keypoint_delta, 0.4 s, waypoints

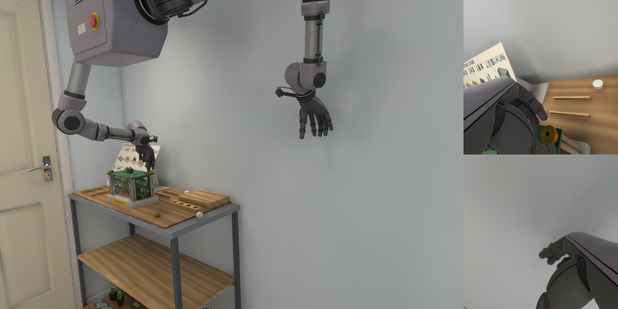R 274 88 1036, 0 100 0, 66 0 75, 96, tips 15 -12 123, 26 105 124, 5 106 125, -16 106 122, -40 102 103. L -424 261 1456, 1 100 -1, 0 -1 -100, 33, tips 15 -23 124, 23 -71 125, 5 -71 125, -11 -40 66, -27 -38 60. Base. Camera 453, -1 14 99, 100 4 0

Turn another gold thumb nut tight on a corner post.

R500500500 L502503501545502522451500482t500500500i500500500m500500500r500500500l500500500 B500500500
